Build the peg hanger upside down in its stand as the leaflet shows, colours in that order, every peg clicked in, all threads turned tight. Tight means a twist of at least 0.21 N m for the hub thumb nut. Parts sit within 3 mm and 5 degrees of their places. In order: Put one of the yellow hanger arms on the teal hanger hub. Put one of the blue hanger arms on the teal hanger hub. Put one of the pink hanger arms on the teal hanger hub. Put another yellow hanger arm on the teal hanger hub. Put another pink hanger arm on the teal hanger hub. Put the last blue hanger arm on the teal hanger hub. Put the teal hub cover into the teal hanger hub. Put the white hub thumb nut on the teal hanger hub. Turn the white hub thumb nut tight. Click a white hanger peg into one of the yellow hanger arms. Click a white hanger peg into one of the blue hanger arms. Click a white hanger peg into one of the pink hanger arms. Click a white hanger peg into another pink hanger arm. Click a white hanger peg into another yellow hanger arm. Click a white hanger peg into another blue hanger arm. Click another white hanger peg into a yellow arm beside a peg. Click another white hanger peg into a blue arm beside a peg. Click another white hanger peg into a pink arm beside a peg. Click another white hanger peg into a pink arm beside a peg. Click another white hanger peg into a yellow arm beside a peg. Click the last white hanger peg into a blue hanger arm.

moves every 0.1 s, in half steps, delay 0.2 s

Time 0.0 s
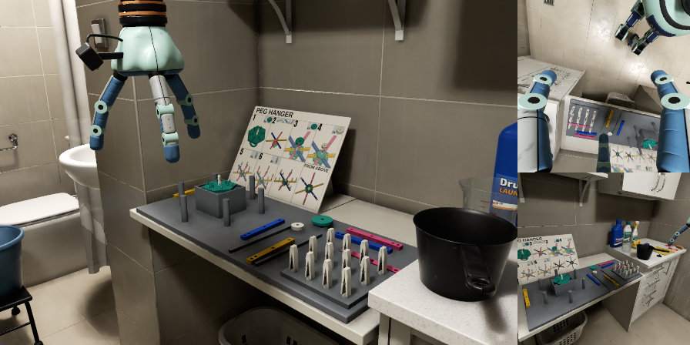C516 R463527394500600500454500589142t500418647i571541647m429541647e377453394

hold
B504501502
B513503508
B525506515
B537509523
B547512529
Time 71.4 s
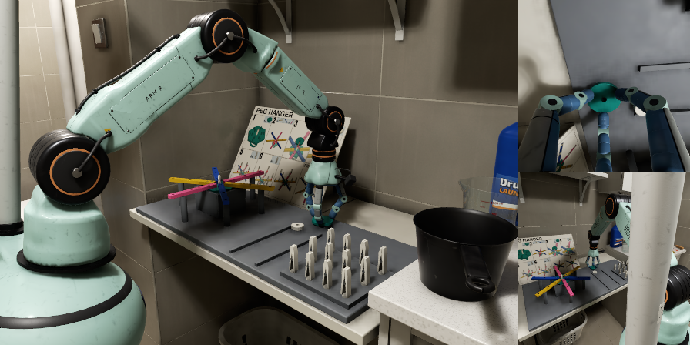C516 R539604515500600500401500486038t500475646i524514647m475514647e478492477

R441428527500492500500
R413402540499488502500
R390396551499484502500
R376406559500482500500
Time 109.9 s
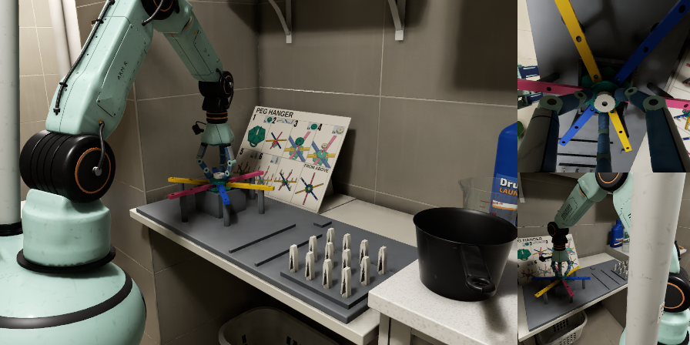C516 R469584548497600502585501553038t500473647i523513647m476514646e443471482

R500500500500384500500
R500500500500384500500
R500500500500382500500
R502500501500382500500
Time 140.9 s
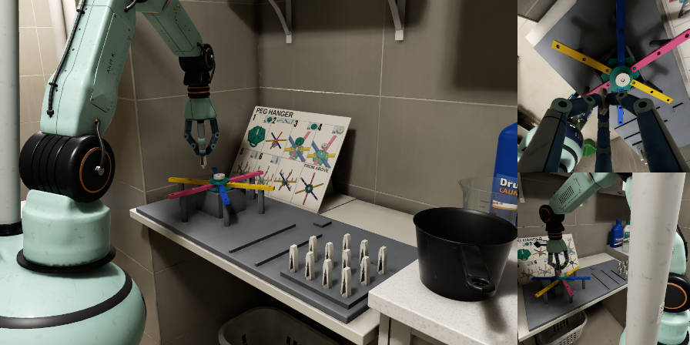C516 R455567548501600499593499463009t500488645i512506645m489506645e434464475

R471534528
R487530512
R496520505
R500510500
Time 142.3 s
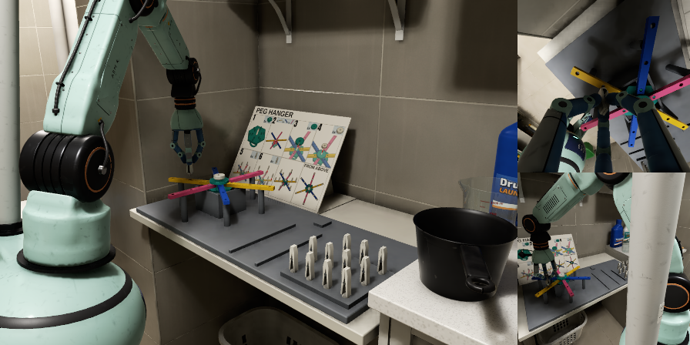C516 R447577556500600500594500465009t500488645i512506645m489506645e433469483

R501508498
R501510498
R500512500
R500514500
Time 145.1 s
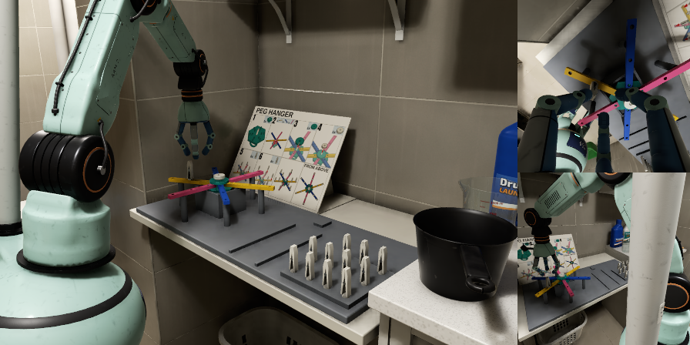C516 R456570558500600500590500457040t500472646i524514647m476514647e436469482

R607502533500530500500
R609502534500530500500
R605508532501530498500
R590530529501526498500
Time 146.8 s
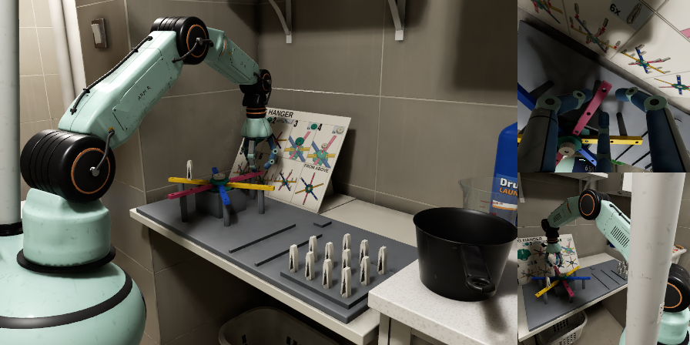C516 R497586570500600500567500426040t500472646i524514647m476514647e456494499

R501520498
R500512500
R500506500
hold
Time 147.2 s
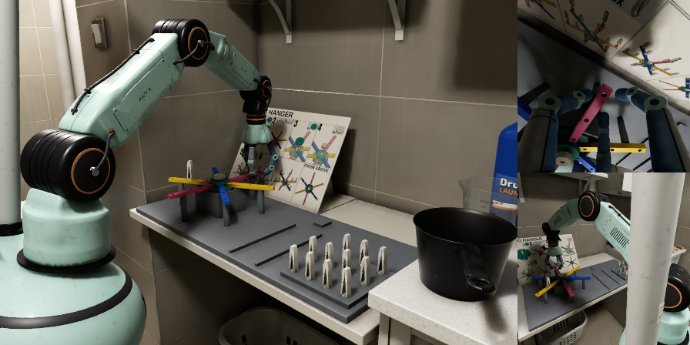C516 R497590570500600500567500426040t500472646i524514647m476514647e456495500

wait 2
Rt500504501i496497500m505497500
hold
Rt500504500i496497500m505497500
Rt500506500i495498500m505497500
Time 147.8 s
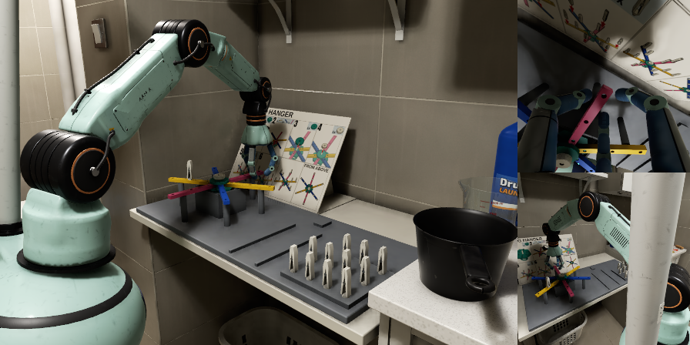C516 R497591570500600500567500426036t500474647i523513647m478513647e456495500

Rt500506500i495498500m505497500
Ri495498500m505497500
Rt500500499i495497500m505497500
Rt500499499i495497500m501499499
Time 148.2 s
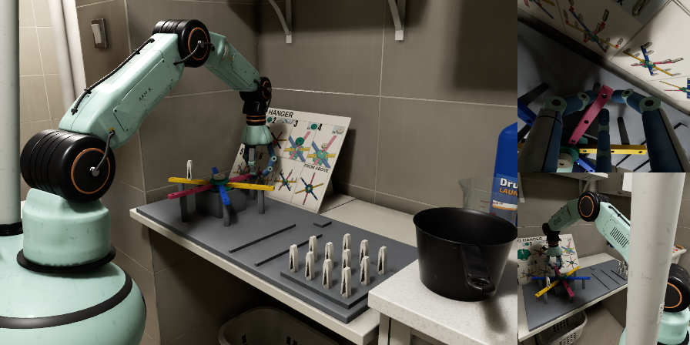C516 R497591570500600500567500426024t500479647i517510647m484510647e456495500

hold
Ri495496499
Ri495496499
Ri495496499
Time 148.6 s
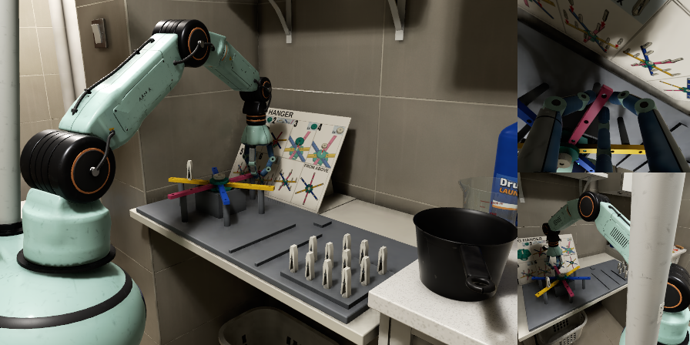C516 R497591570500600500567500426020t500478647i513508647m486509646e456495500

Ri495496500
Ri495496499
Ri494496499
Rt500508497i491494494m508496496
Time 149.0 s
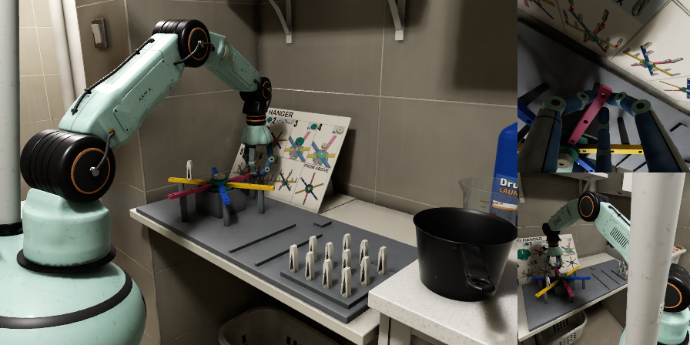C516 R497591570500600500567500426018t500477647i510506648m485508646e456495500

Rt500516493i483489487m516491490
Rt500522489i478485481m522487485
Ri482485484m516489489
Ri484484486m514489491
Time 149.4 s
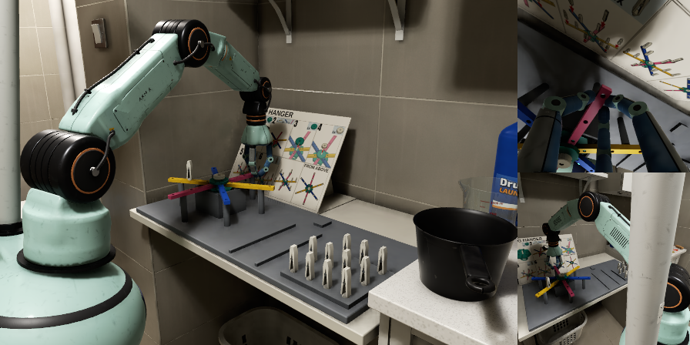C516 R497591570500600500567500426010t500479646i504506645m491506643e456495500

R501498498
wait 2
R500500500i484483485m513489490
hold
Rt500519491i485482486
hold
Ri486482486m512488491
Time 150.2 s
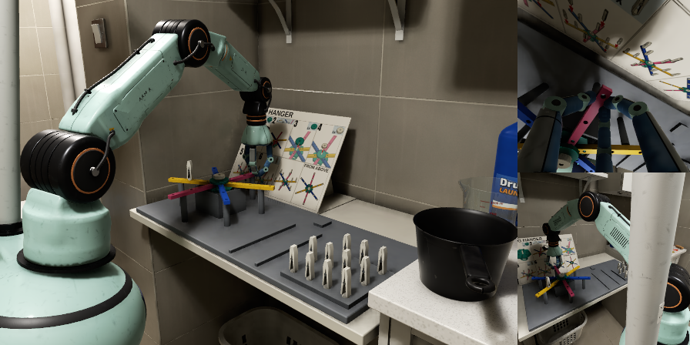C516 R497591570500600500567500426008t500479646i504505645m492505643e456495500

hold
hold
R501500498
hold
Rt500520490i487481486m511489491
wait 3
Rt500521490i488481487m510489492
hold
hold
R501498498
hold
R503500499t500521489i489480487m509489493
R501500498
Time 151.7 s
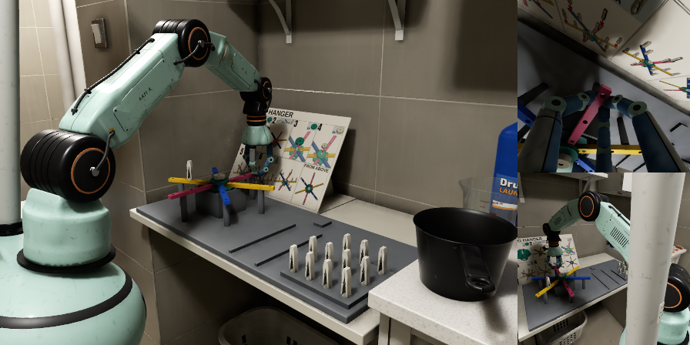C516 R497591569500600500567500426008t500479646i504504645m492505643e457495500

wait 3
R501500498
Rt500522489i490480488m508489493
R503498499
hold
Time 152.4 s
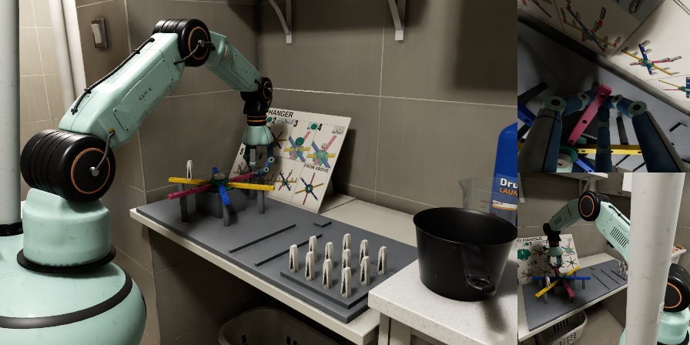C516 R497591569500600500567500426008t500478646i504504645m492504643e457495500

R501500498
R501500498500500500500
hold
Rt500523488i490481488m507489493
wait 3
R503500497
Ri490482489m506488494
hold
hold
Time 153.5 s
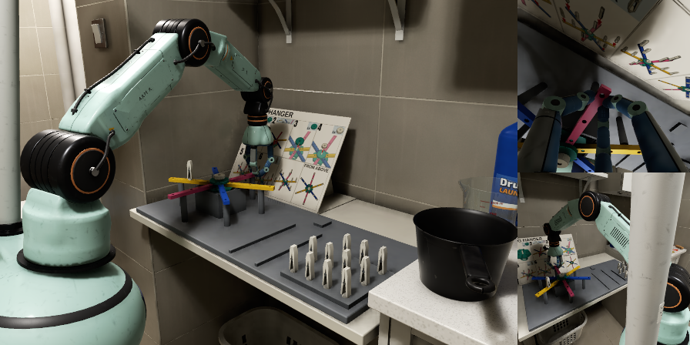C516 R498591569500600500567500425008t500478646i504503645m492504643e457495499

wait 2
Rt500512495i494493495m504494497
Rt500499500i499500500m501500500
Rt500498500i502501500m498501500
Rt500496500i504502500m496502500
R500498500t500491500i516508500m488506501
R500496500t500483499i528514499m483510502
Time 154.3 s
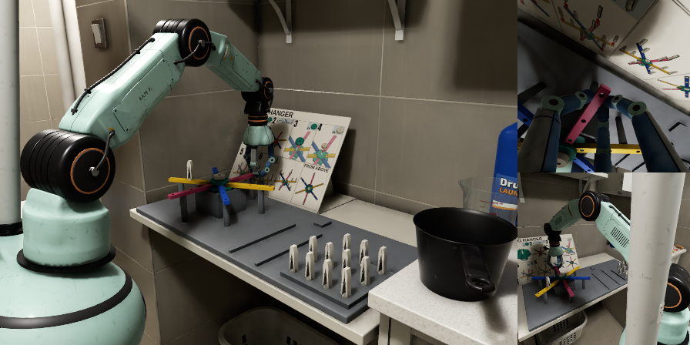C516 R498591568500600500567500425015t500473647i506505645m489505644e457495499

R500490500t500488500i522511501m484510503
R500484500t500498500i513507501
R500478500t500505500m494504501
R501474498
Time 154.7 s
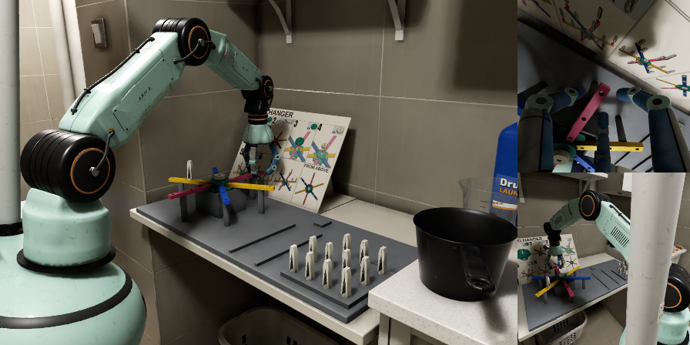C516 R498588568500600500567500425052t500461647i529517646m473515646e457494499

R502466488
R508464473
R516470446m500501500
R521478418
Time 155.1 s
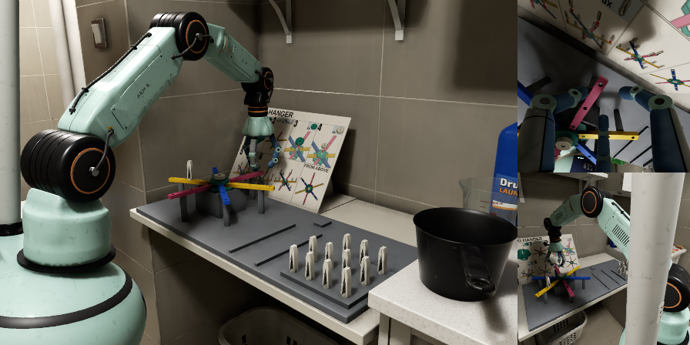C516 R499582566500600500567500426052t500466647i529517647m471516647e456490496

R528488395
R531496379
R534500374
R533500374
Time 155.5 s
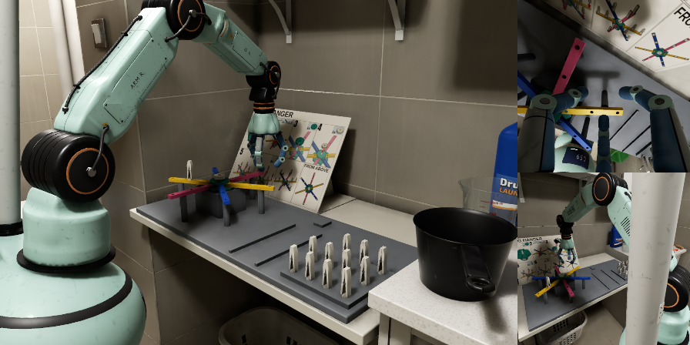C516 R504579544500600501567500426052t500466647i529517647m471517647e456478482

R534500374
R533498374
R534498374
R535500375
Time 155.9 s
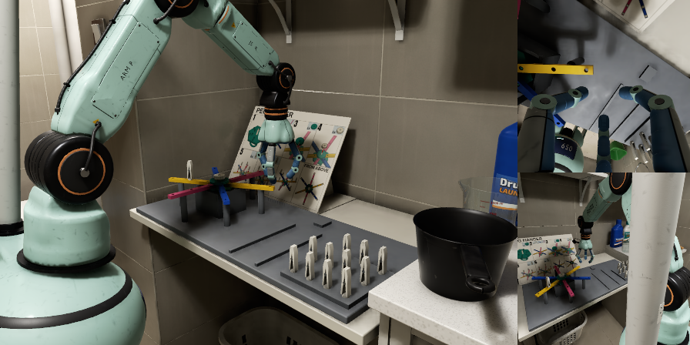C516 R512579516500600501567501426052t500466647i529517647m471517647e455469469

R535500375
R536500373
R534500374
R533502376
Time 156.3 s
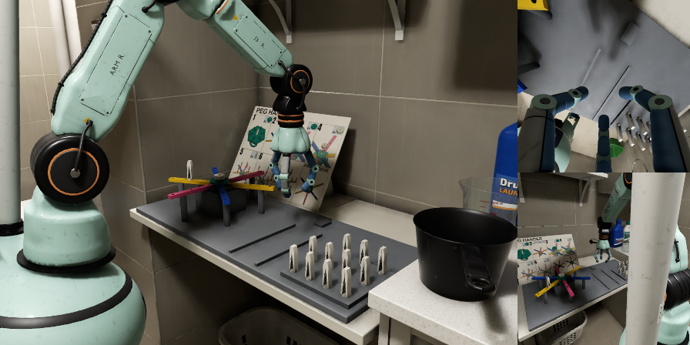C516 R519579489500600501567501426052t500466647i529517647m471517647e455465458

R530512390
R526526407
R520542435
R512546462
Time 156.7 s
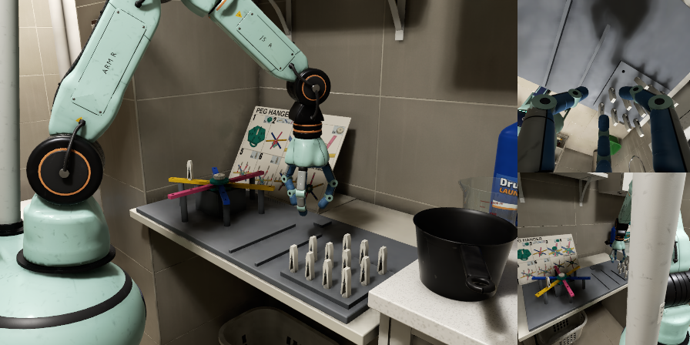C516 R526583462500600501567501426052t500466647i529517647m471517647e458465451

R504538482
R502524494
R500512500
hold
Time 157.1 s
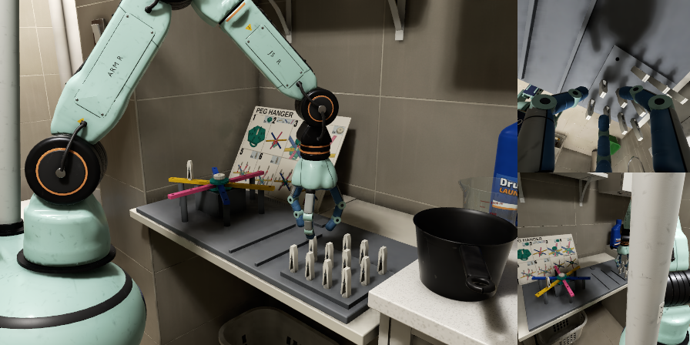C516 R527590459500600500567500426052t500466647i529517647m471517647e464468450

hold
hold
hold
R500518500t500512500i490494500m510494500
R499534502
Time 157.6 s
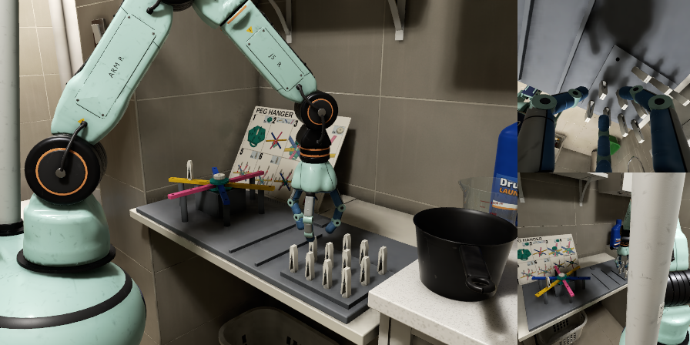C516 R527590459500600500567500426052t500466647i529517647m471517647e464468450

R499536502t500512500i489494500m511494500
R500528500t500512500i489493500m511493500
R500518500t500511500i489494500m510494500
R500510500t500505498i494496497m506496497
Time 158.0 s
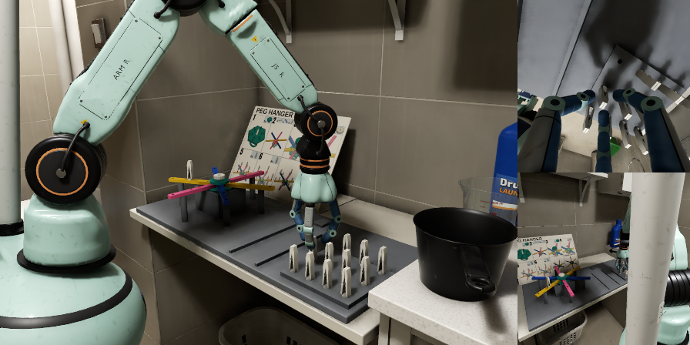C516 R527597459500600500567500426025t500480647i518511647m482511647e468471451

Rt500504499i496497499m504498499
Rt500504498i494496497m506497497
Rt500511496i487493494m513493494
Rt500516492i480489487m520489487
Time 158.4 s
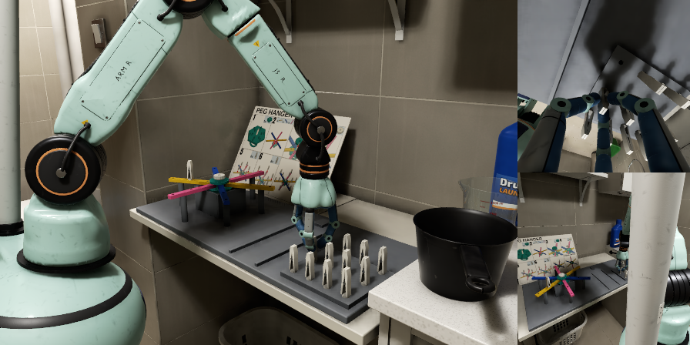C516 R527598459500600500567500426012t500486646i513507646m487507646e469472451

R500498500
R500490500
R499480502t500513493i481490488
R494470511500502500500
